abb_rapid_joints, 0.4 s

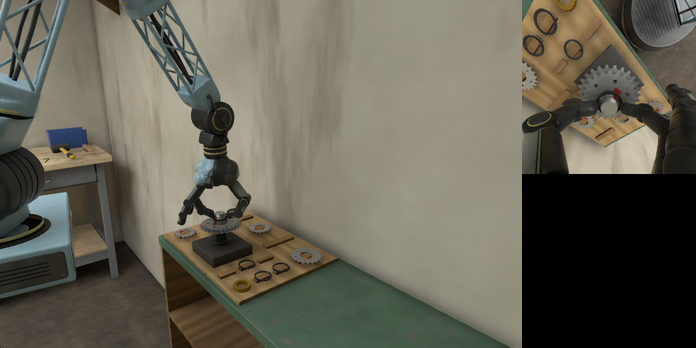R joints 26 19 31 132 -11 28 -130, 536 33 121, 6 8 -100, -80 60 0, 34, tips 0 -30 157, 30 102 173, 0 28 159, -30 102 173. Torso joints 543. Camera 206 -837 505, 45 85 -28, 88 -47 -2
MoveAbsJ [26.0,19.0,30.7,132.2,-11.1,28.1,-130.1], vmax, fine, tool0;
g_MoveTo 34.3;
Set_thumb [0.0,-29.5,157.3];
Set_index [30.3,101.7,172.9];
Set_middle [0.0,28.1,159.5];
Set_ring [-30.3,102.1,172.7];
Set_torso [542.5];

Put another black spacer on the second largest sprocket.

MoveAbsJ [20.2,21.0,26.8,130.5,-16.5,31.2,-123.7], vmax, fine, tool0;
g_MoveTo 19.3;
Set_thumb [0.0,-26.6,156.0];
Set_index [30.3,101.4,173.1];
Set_middle [0.0,24.4,157.9];
Set_ring [-30.3,102.0,172.8];
